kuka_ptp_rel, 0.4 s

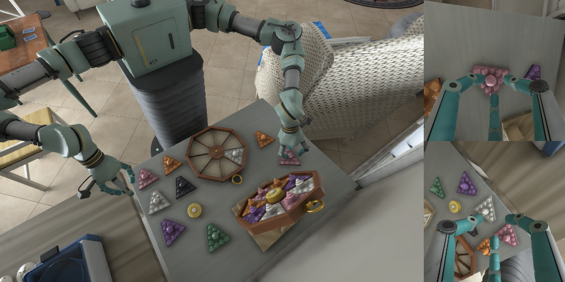R joints 113 74 -123 125 -125 70 21, 452 -352 133, 36 9 -93, -89 -24 -38, 46, tips 0 -31 146, 26 15 146, -27 16 147. L joints 88 32 -108 76 -130 78 58, 651 268 52, 30 17 -94, 82 45 34, 39, tips 0 27 146, 24 -14 147, -24 -14 146. Torso joints 358. Base. Camera 792 -199 763, -45 26 -85, 55 83 -3

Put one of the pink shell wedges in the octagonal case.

R: GRIP(46.5)
L: PTP_REL {A1 -1.95, A2 -0.49, A3 0.17, A4 -1.31, A5 -0.65, A6 -1.55, A7 0.63}
L: GRIP(25.9)
L: SET_thumb({thumb_x 0.0, thumb_y -6.0, thumb_z 0.0})
L: SET_index({index_x -6.6, index_y 3.7, index_z 0.1})
L: SET_middle({middle_x 4.6, middle_y 2.4, middle_z 0.0})
